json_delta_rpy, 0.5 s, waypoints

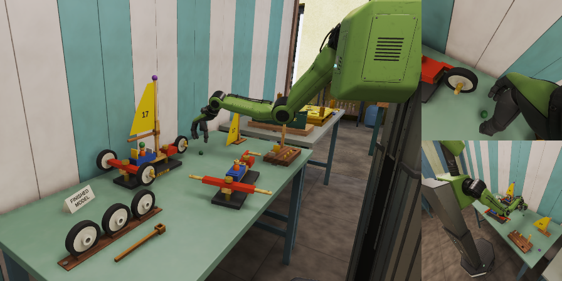R 609 -392 97, -1 0 -100, 80 -61 -1, 56, tips 15 5 125, 24 77 125, 7 77 125, -10 40 66. Base. Camera 322 848 493, 18 -94 -31, -98 -20 3

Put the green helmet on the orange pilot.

{"arm": {"position": {"x": 0.4, "y": -26.6, "z": -31.7}, "rotation": {"roll": 0.1, "pitch": -0.5, "yaw": -2.3}, "grip": 0.42, "thumb": {"thumb_x": 0.0, "thumb_y": 13.0, "thumb_z": -0.4}, "index": {"index_x": 0.0, "index_y": -4.2, "index_z": 0.1}, "middle": {"middle_x": 0.0, "middle_y": -3.7, "middle_z": 0.0}, "ring": {"ring_x": 0.0, "ring_y": 0.3, "ring_z": -0.7}}, "base": {"forward": -0.3, "left": 0.0, "turn_left": 0.0}}
